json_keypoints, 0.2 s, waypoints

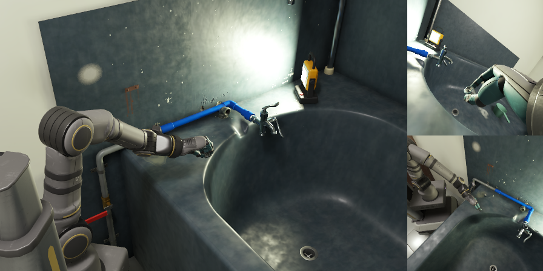R 460 -268 622, 46 -34 -82, 16 -87 46, 10, tips 13 22 104, 13 52 106, 5 38 53. Camera -579 -432 1442, 80 13 -58, 17 -99 0
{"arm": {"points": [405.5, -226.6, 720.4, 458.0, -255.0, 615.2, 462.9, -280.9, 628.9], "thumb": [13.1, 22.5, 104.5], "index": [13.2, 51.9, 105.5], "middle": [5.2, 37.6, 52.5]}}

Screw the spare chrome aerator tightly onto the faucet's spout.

{"arm": {"points": [419.3, -253.1, 732.2, 442.9, -301.7, 624.6, 450.9, -316.8, 635.0], "thumb": [14.8, 37.8, 100.4], "index": [15.5, 36.9, 100.3], "middle": [5.2, 37.6, 52.4]}}
